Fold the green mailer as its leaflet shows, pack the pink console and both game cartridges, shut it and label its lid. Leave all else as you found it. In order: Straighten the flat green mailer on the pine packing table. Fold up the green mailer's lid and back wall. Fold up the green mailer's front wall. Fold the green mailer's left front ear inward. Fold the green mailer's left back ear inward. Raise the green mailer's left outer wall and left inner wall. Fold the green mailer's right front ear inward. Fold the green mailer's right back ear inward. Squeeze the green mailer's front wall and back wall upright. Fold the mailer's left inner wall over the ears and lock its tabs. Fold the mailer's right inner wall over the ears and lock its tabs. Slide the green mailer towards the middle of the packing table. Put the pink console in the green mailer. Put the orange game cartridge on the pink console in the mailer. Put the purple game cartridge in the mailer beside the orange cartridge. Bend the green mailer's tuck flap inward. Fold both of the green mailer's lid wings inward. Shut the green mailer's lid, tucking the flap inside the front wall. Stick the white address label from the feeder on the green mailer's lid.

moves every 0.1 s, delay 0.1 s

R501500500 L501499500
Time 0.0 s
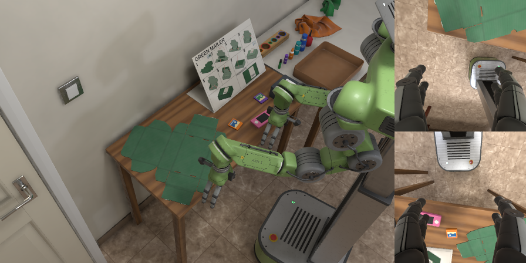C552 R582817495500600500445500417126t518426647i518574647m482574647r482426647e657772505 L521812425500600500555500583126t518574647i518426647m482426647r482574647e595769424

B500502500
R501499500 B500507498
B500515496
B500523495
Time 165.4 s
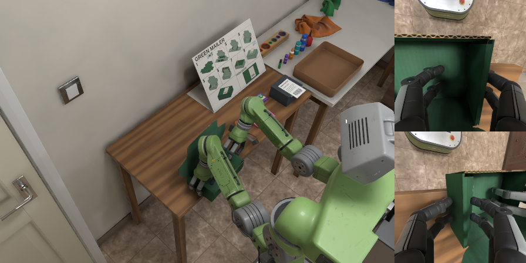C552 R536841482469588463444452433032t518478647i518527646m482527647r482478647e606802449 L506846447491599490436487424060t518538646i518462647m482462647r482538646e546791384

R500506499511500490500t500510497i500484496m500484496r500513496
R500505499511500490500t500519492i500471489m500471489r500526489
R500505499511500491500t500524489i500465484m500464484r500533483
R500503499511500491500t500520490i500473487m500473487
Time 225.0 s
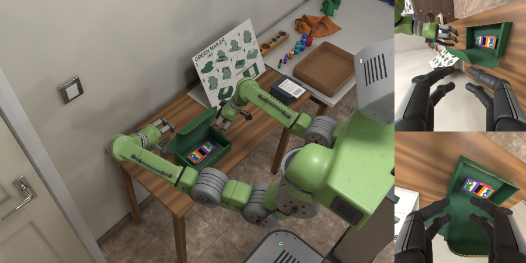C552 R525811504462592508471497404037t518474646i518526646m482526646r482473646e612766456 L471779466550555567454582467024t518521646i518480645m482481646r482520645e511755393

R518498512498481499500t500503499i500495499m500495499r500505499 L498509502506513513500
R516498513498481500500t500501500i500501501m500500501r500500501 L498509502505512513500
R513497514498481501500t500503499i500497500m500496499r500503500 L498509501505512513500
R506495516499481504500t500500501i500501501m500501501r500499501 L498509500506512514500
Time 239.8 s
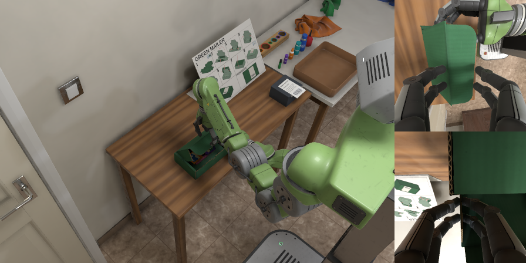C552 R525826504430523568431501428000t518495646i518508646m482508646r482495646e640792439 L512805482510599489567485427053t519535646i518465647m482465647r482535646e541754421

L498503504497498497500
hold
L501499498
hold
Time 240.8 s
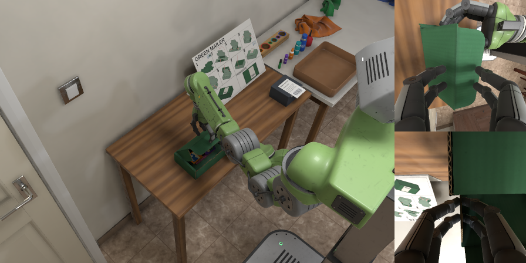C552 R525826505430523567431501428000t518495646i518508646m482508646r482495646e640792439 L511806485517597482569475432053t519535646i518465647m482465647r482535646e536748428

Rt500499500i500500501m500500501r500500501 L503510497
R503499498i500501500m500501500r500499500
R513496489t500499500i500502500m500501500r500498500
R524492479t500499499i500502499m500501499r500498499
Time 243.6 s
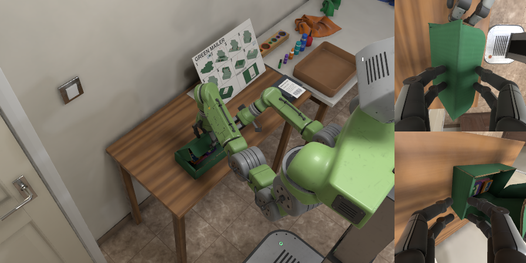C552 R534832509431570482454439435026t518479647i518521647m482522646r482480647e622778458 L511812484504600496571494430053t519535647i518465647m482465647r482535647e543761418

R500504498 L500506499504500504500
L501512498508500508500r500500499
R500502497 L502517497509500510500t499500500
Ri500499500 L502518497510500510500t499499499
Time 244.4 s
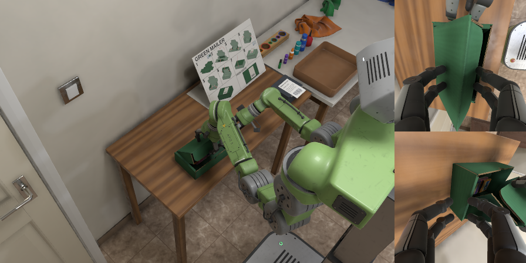C552 R533834510429568480457436436027t518479647i518522646m482522646r482480647e621779460 L512822484484597516569523432054t518536646i518465647m482465647r482535646e552777405

hold
hold
L502507496504502504500
Ri500498500 L504512493508505507500
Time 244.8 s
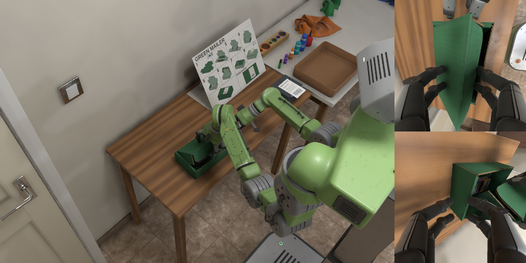C552 R533833510429568480457436436026t518479647i518522647m482522646r482480647e621779460 L512823484481597518569526432055t518536646i518465647m482465647r482535646e553778403

L503513494t500497500
L501511496500501500500t500498500i500502500m500502500r500499500
Ri500498499 L501509497494500495500t500495499i500509499m500508499r500493499
L502509496490500491500t500493499i500511499m500510499r500490499
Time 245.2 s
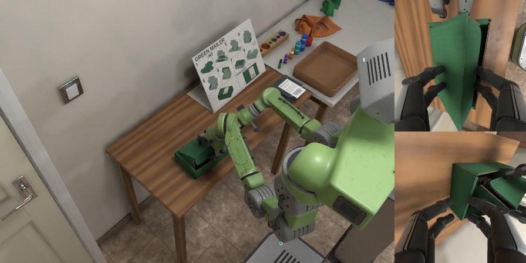C552 R533833510429568480457436436026t518479647i518521647m482522646r482480647e621779460 L513826482477594525564534431056t519536647i518463647m482464646r482536646e556782397

L502507496487500488500i500510499m500509499
R501502498 L503508496485500487500
R506498497501503499500i500497500 L503507496486500487500t500498500i500506499m500505500r500496500
R511493497501505499500 L502508496487500488500t500499500i500505500m500503500r500498500
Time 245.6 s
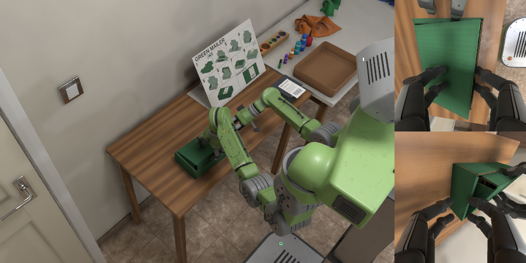C552 R533834510429568480457436436027t518479647i518522646m482522646r482480647e621779460 L514829481491599510567513427052t519533646i518465647m482466646r482532646e551777405

R513484501500504500500i500499500 L501506497489500490500t500501500i500502500m500499500r500500499
R512479505i500501500 L501504498492500493500t500503500i500497500m500497500r500504500
R508484505 L500502498496500496500i500497500
L500502498i500497501
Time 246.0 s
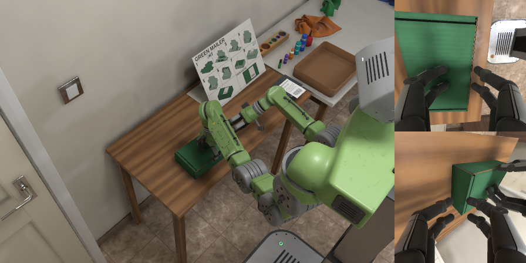C552 R537828511429568484453437438025t518479647i518520646m482522646r482480647e625778457 L515831480504600495568493427050t519533646i518467646m482467646r482531646e546770414

Lm500498501
hold
Lm500498501
hold
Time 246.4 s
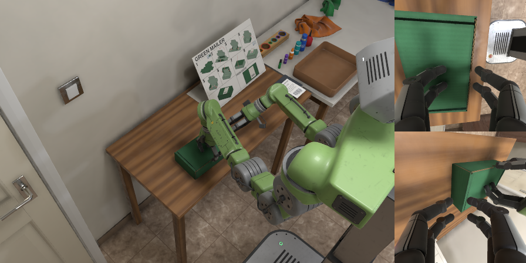C552 R538827511429568484453437438026t518479647i518521646m482522646r482480647e625778457 L515831480506600494568492427053t519535646i518466646m482466646r482534646e545770414

hold
R499500500 Li500497501
Lm500497501
hold
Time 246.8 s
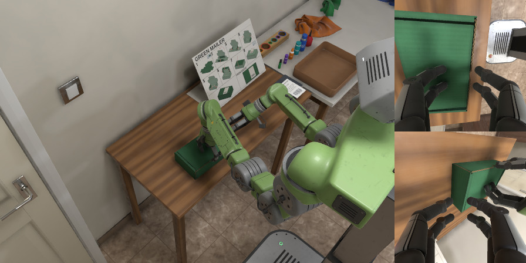C552 R538827512429568484453437438026t518479647i518521646m482522646r482480647e625778457 L515831480506600494568492427053t519535646i518466646m482466647r482534646e545770414

hold
R507494506499507495500 L500492499t500495500i500505500m500505500r500495500
R514489514498513491500 L497482499t500489500i500511500m500511500r500489500
R518486517497516489500 L482477497502497499500t500489500i500512499m500512499r500488500
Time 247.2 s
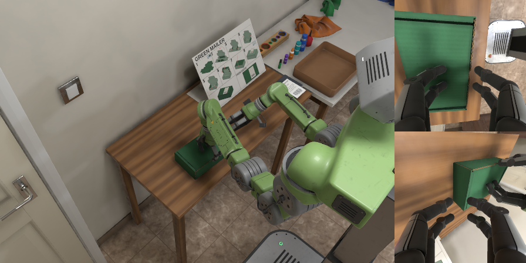C552 R540826514431571488447438442026t518479647i518521646m482522646r482480647e625777457 L515829480506600494568491427049t519532646i518467647m482467647r482532646e545770414

R519487517497517489500 L467479494505494498500t500497500i500505499m500506499r500495500
R519490522500518492500 L458480493507492498500t500492498i500514496m500514496r500487497
R521495526503518495500 L456480493507492498500t499500500i500501500m500501500r500499500
R523497528504519497500 L457481494507492498500t500493499i500509498m500509498r500491498
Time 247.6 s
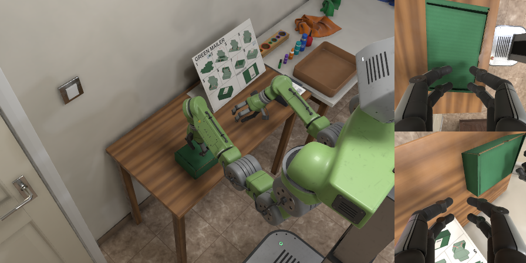C552 R548821524439579503427445460026t518479647i518521646m482522646r482480647e626774456 L501821478509600501574495433026t519522645i518480645m482481645r482520645e539766413

R523497529505520498500 L460482494506492499500t500501502i500497502m500496502r500503502
R523497529505519498500 L476488496t500497499i500504499m500504499r500496499
R524497528505519498500 L492495498501499500500t500502501i500496502m500495502r500505502
R523496529505520497500 Li500497501m500497501r500504501
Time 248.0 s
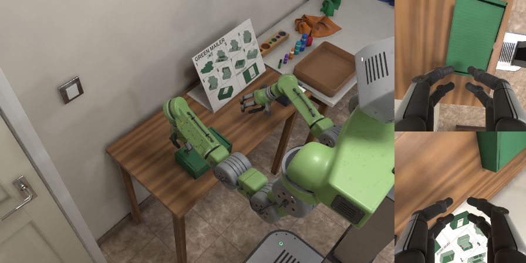C552 R558821537446581524416450479026t518479647i518521646m482522646r482480647e628775454 L487815477510599509579497439022t518520646i518482645m482482645r482518646e531762412

R524497529505520498500 Lr500504501
R527497528504519500500
R532497526503518502500
R540497524500516507500
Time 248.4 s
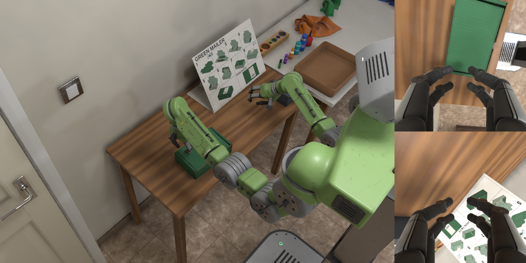C552 R569819550456579542413451500026t518479647i518521646m482522646r482480647e629775454 L487815477510599509579497439027t518522647i518478647m482479647r482522647e531761412

R546497521498515511500
R550498520497515513500
R551498519497514514500
R554498511497513515500
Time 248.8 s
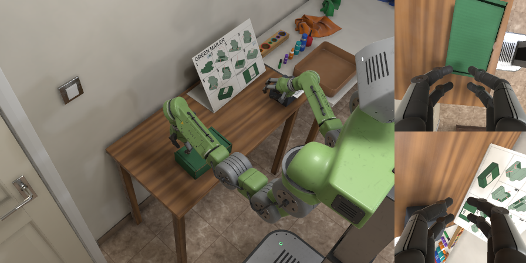C552 R589818560454574549424438521026t518479647i518521646m482522646r482480647e633776453 L487815477510599509579498439027t518522647i518478647m482479647r482522647e531761412

R556499501497511515500
R557500496496511515500
R556501495496511516500
R550506497499509516500
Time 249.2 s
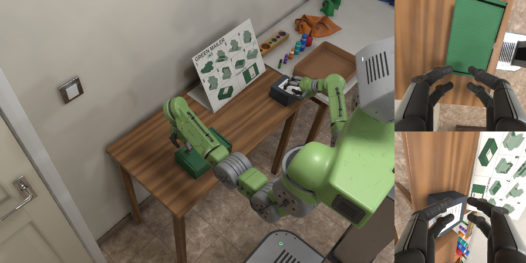C552 R612818561446565554445425536026t518479647i518521646m482522646r482480647e636777451 L487815477510599509579497439027t518522647i518478647m482479647r482522647e531761412

R544514499503506515500
R533524501508503515500
R524529503511501513500
R513521502508501508500
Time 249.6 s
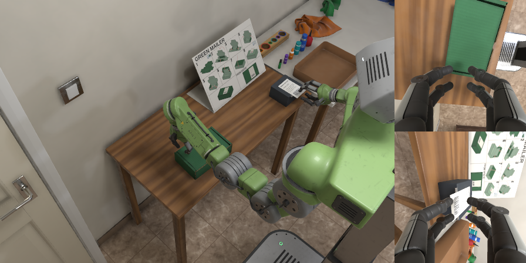C552 R629825562437548561466412534026t518479647i518521646m482522646r482480647e640780452 L487815477510599509579498439027t518522647i518478647m482479647r482522647e531761412

hold
hold
hold
hold
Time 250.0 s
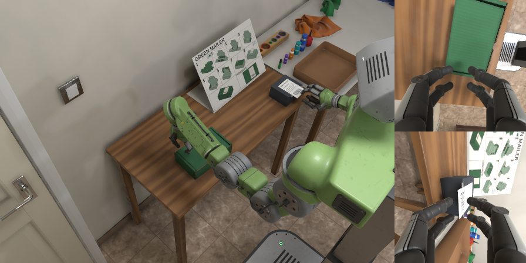C552 R631829562435542564470409530026t518479647i518521646m482522646r482480647e641783454 L488815477510599509579497439027t518522647i518478647m482479647r482522647e531761412

hold
hold
hold
hold
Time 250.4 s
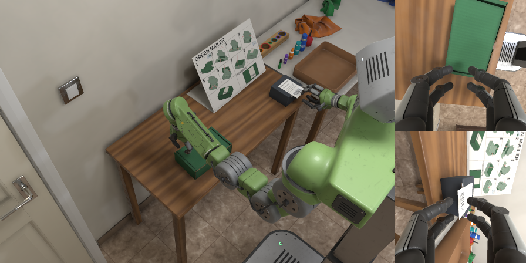C552 R631829562435542564470409530026t518479647i518521646m482522646r482480647e641783454 L488815477510599509579497439027t518522647i518478647m482479647r482522647e531761412

hold
L499500498
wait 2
L501499499
R500500500
R496502504
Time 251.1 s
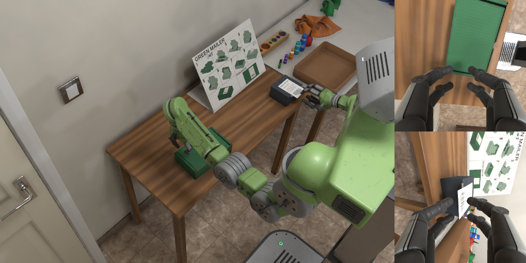C552 R631829562435542564470409530026t518479647i518521646m482522646r482480647e641783454 L487815477510599509579497439027t518522647i518478647m482479647r482522647e531761412

R491505509500499500500
R489506512
R490506512500499500500
R494503507
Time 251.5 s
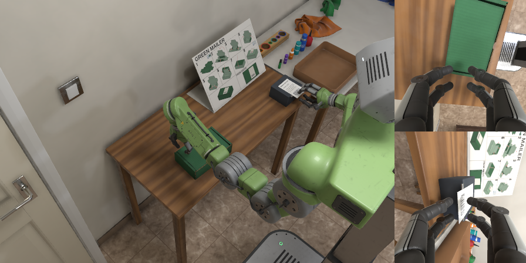C552 R627831566435542563470409530026t518479647i518521646m482522646r482480647e642783457 L487815477510599509579498439027t518522647i518478647m482479647r482522647e531761412

hold
L500499498
hold
hold
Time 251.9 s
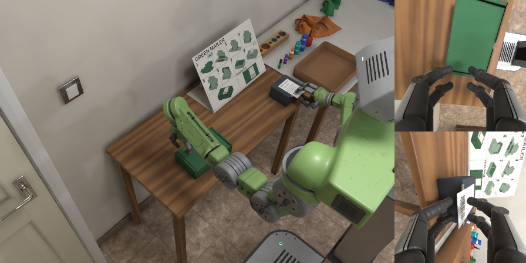C552 R626832568434542563470409530026t518479647i518521646m482522646r482480647e642783459 L487815477510599509579497439027t518522647i518478647m482479647r482522647e531761412

hold
Rt500506499i500495500m500496500r500506499
hold
Rt500506500m500496500r500505500
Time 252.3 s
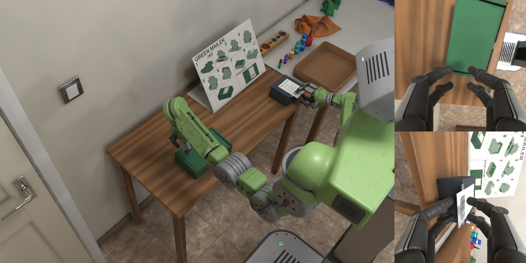C552 R626832568435542563470409530021t518482647i518519646m482520646r482482647e642783459 L487815477510599509579497439027t518522647i518478647m482479647r482522647e531761412

Rt500505500i500495500m500496500r500504500
Rt500504500i500495500m500496500r500504500
Rt500505500i500495500m500496500r500505500
Rt500505500i500495500m500496500r500505500
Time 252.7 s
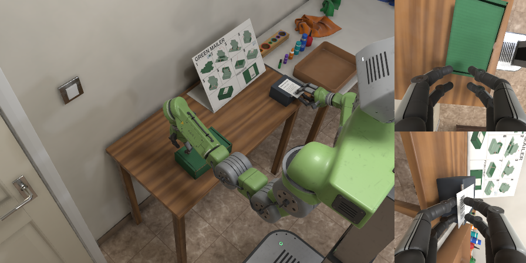C552 R626832568435542563470409530009t518488646i518513647m482515646r482487646e642783459 L487815477510599509579498439027t518522647i518478647m482479647r482522647e531761412

Rt500505500i500495500m500496500r500505500
Rt500505500i500495500m500496500r500505500
Ri500495500m500496500r500505500
R500495499t501500500i500500499m500496500 L500499498500497500500
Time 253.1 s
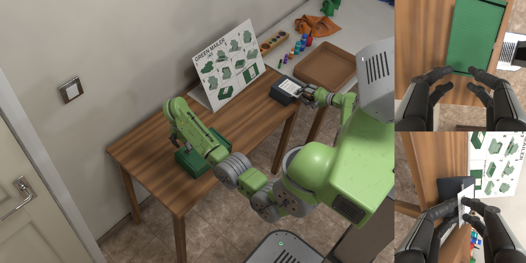C552 R626832568435542563470409530000t518493647i518509647m482511646r482493647e642783459 L487815477510599509579497439027t518522647i518478647m482479647r482522647e531761412

R499488500t500499499i500500499m500496500 L499499498500492499500
R497480502t500503499i500496498m500498499r500502499 L498500498499489499500e498501499
R495473504t500507498i500491497m500494497r500507497 L498499498499487499500
R494467505t500509497i500488496m500491496r500511495 L498499498499487499500
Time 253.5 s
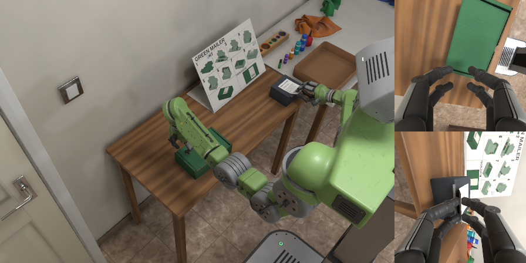C552 R625826569435542563470409530000t518494647i518509646m482509647r482494647e642782458 L487815476510599509586496448027t518522647i518478647m482479647r482522647e530761412

R493463506i500487495m500491496 L498499497499488499500
R482469502 L498499497499488499500
R462483494500499500500i500489495 L498499497499488499500
R447493488500499499500e488497483 L498499498499487499500e499499500
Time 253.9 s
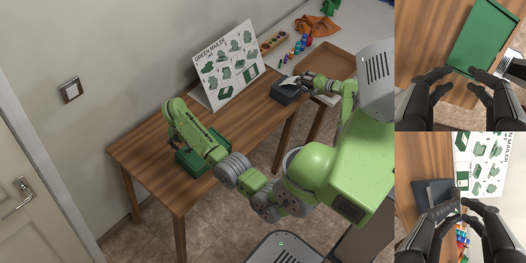C552 R619813571435543563470410530000t518495647i518507647m482508646r482496646e641780458 L486815476510599509594494465027t518522647i518478647m482479647r482522647e530761412

R443496486 L498500498499487499500
R443497486500500499500 L498500498499488499500
R444498486499499500500 L498500497499488499500
R445497487499499500500 L498498498499488499500
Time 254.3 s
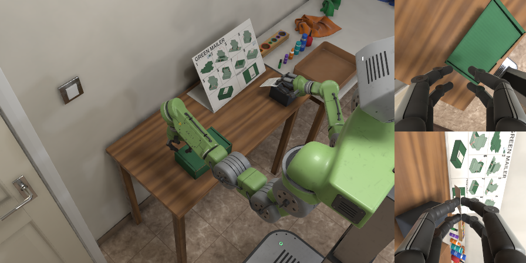C552 R594812565435544562468410531000t518495647i518507647m482508646r482496646e636779450 L485815475510599509598492483027t518522647i518478647m482479647r482522647e530760412

R445497487 L499499498499488499500
R444497486499499499500 L499499498499488499500
R444497486 L499500498499488499500
R445497484 L498499498499487499500
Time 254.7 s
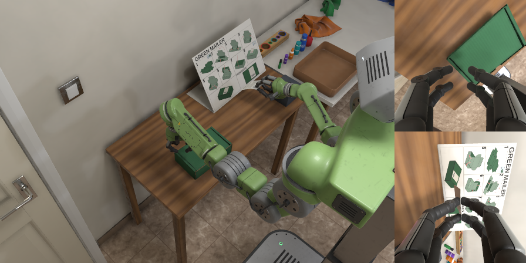C552 R570811560435546561467411532000t518495647i518507647m482508646r482496646e634778448 L484815475510599509599490501027t518522647i518478647m482479647r482522647e529759412

R448497479500499500500 L498499498499487499500
R453496472 L498499498499488499500
R458497464499499500500 L499499498499488499500
R460496459500499500500 L499499497499488499500
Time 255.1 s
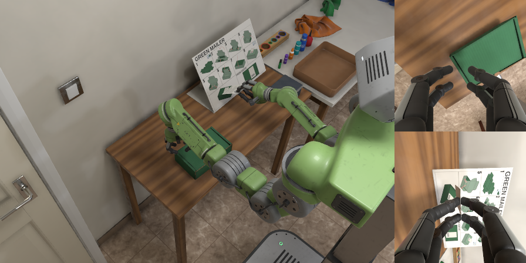C552 R549810550435546560466411532000t518495647i518507647m482508646r482496646e631776448 L483815475510599509597489520027t518522647i518478647m482479647r482522647e529758412

R460496458500498500500t500508496i500489495m500493497r500508496 L499499497499488499500
R462497456500499500500 L498499498499488499500
R466499454500501501500 L498499499499487499500
R470501451501502501500 L498499498499487499500
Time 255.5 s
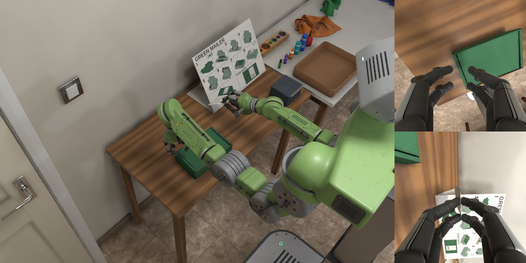C552 R532809532435547559465412532000t518495647i518507647m482508646r482496646e631774444 L482815474510599509592487537027t518522647i518478647m482479647r482522647e528757411

R471500449501503501500 L499499498499488499500
R472500449501504502500 L499499498499488499500
R472499449502504502500 L499499498499488499500
R472499449502504502500 L499499499499488499500
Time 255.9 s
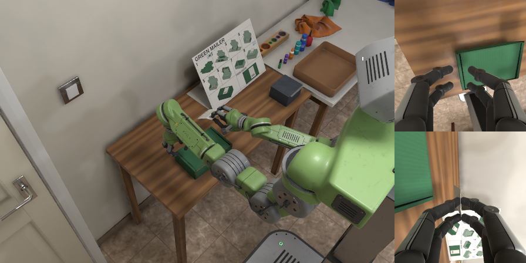C552 R520810510437544564469410532000t518495647i518507647m482508646r482496646e632776442 L481815474510599510583487554027t518522647i518478647m482479647r482522647e528756411

R472499449501504502500e490503500 L499499499498488498500e497500502
R478500461e482500499 L499499499499490499500
R489500481500501501500
R498499495 L501499499500499500500
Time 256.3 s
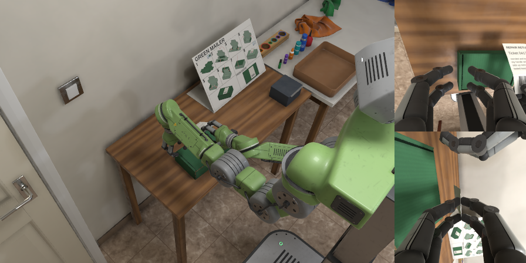C552 R509809492439542567472409531000t518495647i518507647m482508646r482496646e625778442 L480815473510599509573486566027t518522647i518478647m482479647r482522647e527756411

hold
hold
hold
hold
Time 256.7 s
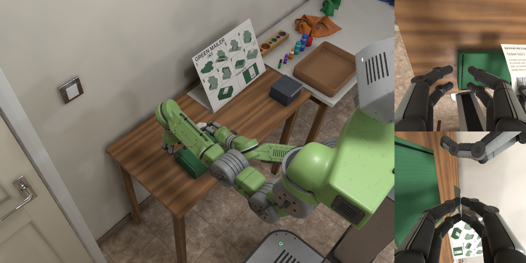C552 R509809492439542567472409531000t518495647i518507647m482508646r482496646e625778442 L481815473510599509573486567027t518522647i518478647m482479647r482522647e527756411

hold
hold
R502500500
hold
Ri500488495m500494498
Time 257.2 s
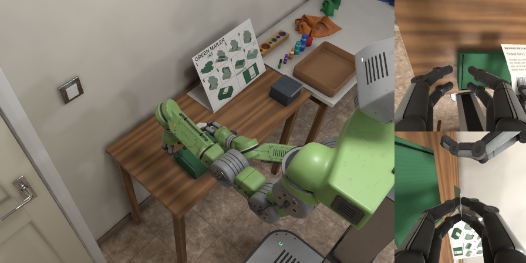C552 R509810492439542567472409531000t518495647i518507647m482508646r482496646e625778442 L480815473510599509573486567027t518522647i518478647m482479647r482522647e527756411

hold
hold
R506507492 L512501511499500502500
R512515485 L524504523497500503500
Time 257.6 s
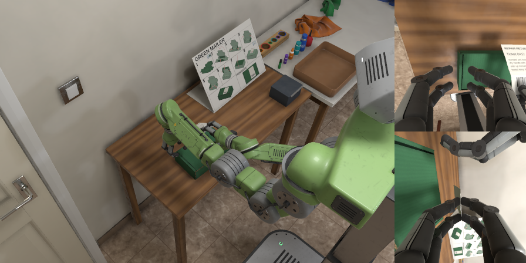C552 R510810492439542567472409531000t518495647i518507647m482508646r482496646e625778442 L481815473510599509573487567027t518522647i518478647m482479647r482522647e527756411

R515520483 L533507533496500504500
R514521486 L537509537496500505500
R511522489 L540511536496500506500
R509520491500500499500 L539512531496500505500
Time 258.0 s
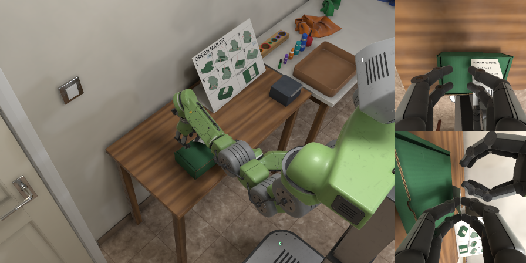C552 R515819485439542567472409531000t518495647i518507647m482508646r482496646e629780441 L494818488504600503574495567027t518522647i518478647m482479647r482522647e533755420

R506515493498500498500 L530514520498500503500
R504511495495500496500t500508496i500488494r500507497 L519516509
R501508497494500495500 L509518501
R500505499494500494500 L503517498
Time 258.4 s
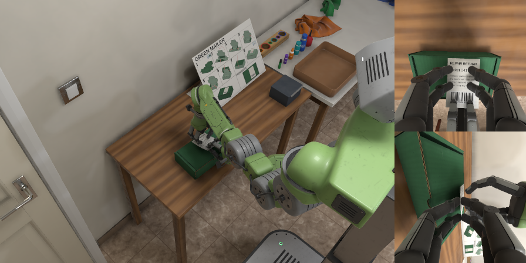C552 R517825483441547565469412535000t518495647i518507646m482508646r482496646e631781441 L505825496500600499574500567027t518522647i518478647m482479647r482522647e539754427

R499504500493500493500 L501514497
R498503501493500494500 L501510499
R498502502494500495500 L501509499
R498500501496500496500 L500509499
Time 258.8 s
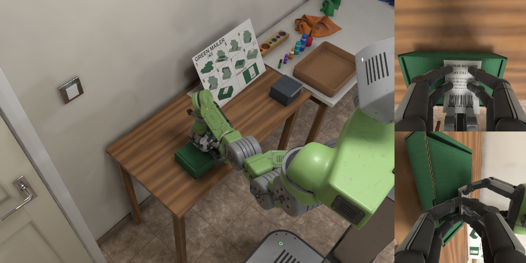C552 R517828483445558560461419543000t518495646i518507646m482508646r482495646e628779441 L506831495500600500574500567027t518522647i518478647m482478647r482521646e539757426

R499499500498500498500 L500508498
Lr500502501
Lm500499501
Lt500501500
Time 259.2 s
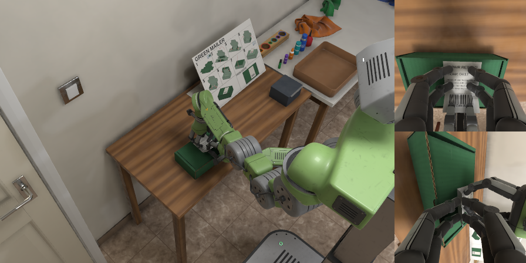C552 R517828484447562559459421546000t518495646i518507646m482508646r482495647e626778441 L505831496500600501574500567027t518521646i518478646m482479646r482521646e539757427

R500497499t500501500i500502500m500502500r500501500 Li500499501m500498501
Rt500501500r500501500
Ri500502500 Lr500502501
Ri500502500m500502500 L501506497499500500500t500501501
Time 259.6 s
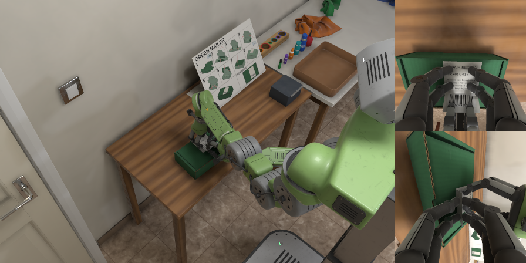C552 R517828484447561559459421546000t518494647i518509647m482510646r482494648e626778441 L505832496500600501574500567027t518522646i518479646m482479646r482521646e539757427

Rt500502499i500502500
Rm500502500 Li500498501m500497501r500503501
Ri500502500m500502500
hold
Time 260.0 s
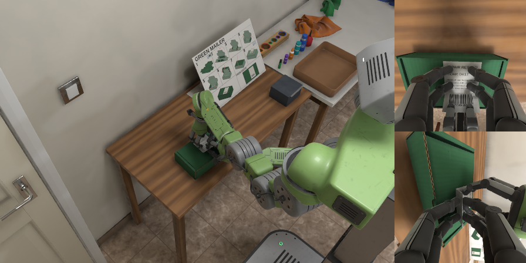C552 R517828484447561559459421546001t518494647i518511647m482511646r482493648e626778441 L506831496499600501574500567027t518521646i518478646m482478647r482521646e539757427

hold
Lt501502501
Ri500502500m500502500 Li500498502r500503501
hold
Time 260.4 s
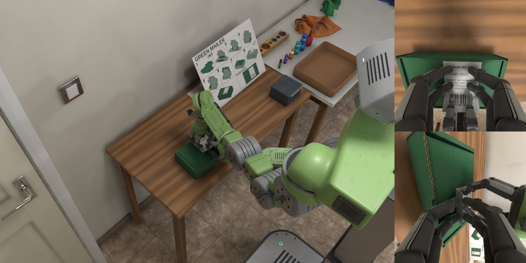C552 R517828484447561559459421546002t518494647i518512647m482513646r482493648e626778441 L506831496499600501574500567027t518521646i518478646m482478647r482522647e539757427

hold
R501499499496500497500i500502500m500502500 Lt500502501
R501499498493500494500 Li500497501m500498500
R502500498492499493500m500502499
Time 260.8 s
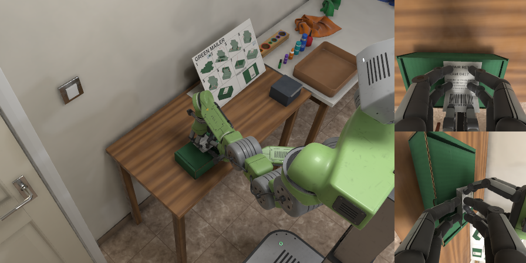C552 R517828484449565556457424548004t518494647i518514647m482515646r482494648e625778441 L505831495499600501574500567027t519522647i518479647m482477647r482522647e539757427

R503500497493499494500i500502499 Li500496501
R503500497494499494500m500502499 Lm500500499
R503499497495498495500m500503500 Lm500501499
R503498497495498496500i500503500m500503500 Lm500502500
